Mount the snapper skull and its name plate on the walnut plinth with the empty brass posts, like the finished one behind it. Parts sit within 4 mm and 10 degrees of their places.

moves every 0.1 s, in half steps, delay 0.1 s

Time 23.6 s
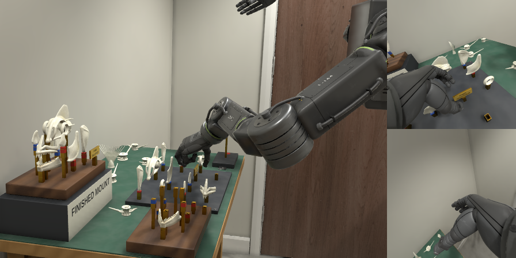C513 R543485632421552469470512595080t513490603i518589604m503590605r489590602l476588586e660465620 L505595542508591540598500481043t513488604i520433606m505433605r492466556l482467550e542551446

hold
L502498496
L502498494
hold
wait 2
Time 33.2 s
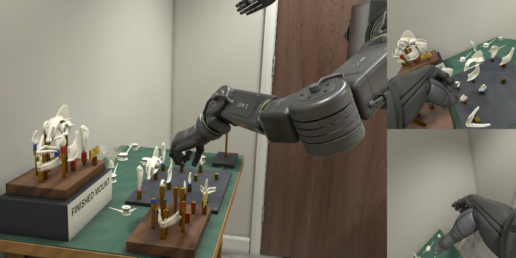C513 R543485631421552469471511595080t513490603i518589604m503590605r489590602l476588586e660465620 L498581513505593537598502482014t512474605i520447606m505447605r492467555l482467550e548537418

L458486642492496502500e424522642
L458488642492496502500e434512647
L456488642492496500500e444504651
L456490642492496500500e455496656
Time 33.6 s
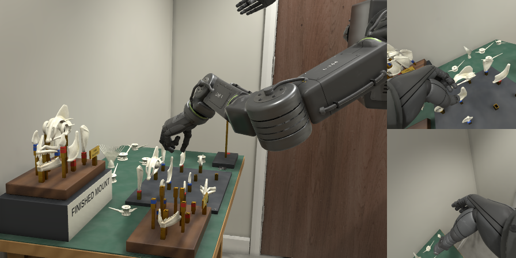C513 R543485632421552469471512595080t513490603i518589604m503590605r489590602l476588586e660465620 L491580533505594533599501483014t512474605i520447606m505447605r492467555l482467550e536540442

L456490640492496500500e467488658
L458492636494496502500e479482657
L463500622496498502500
L468510604
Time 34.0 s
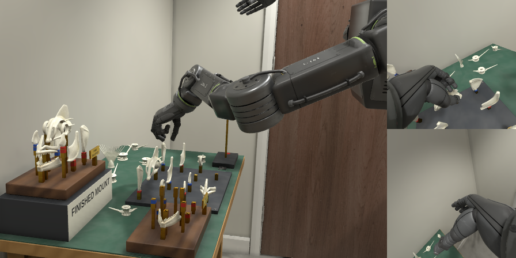C513 R543485632421552469471512595080t513490603i518589604m503590605r489590602l476588586e661465620 L483579558505596529599499485014t512474605i520447606m505447605r492467555l482467550e532538468

L478524571
L486532539500498502500
L493526516
hold
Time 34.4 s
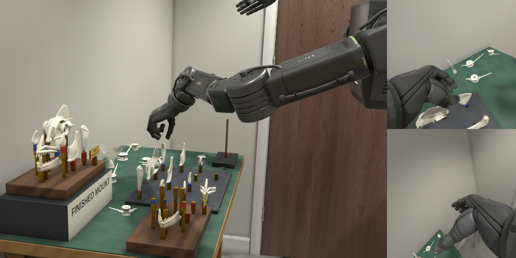C513 R543485632421552469471512595080t513490603i518589604m503590605r489590602l476588586e661465620 L481583566505596528599499486014t512474605i520447606m505447605r492467555l482467550e533538480

L500504498
hold
hold
hold
hold
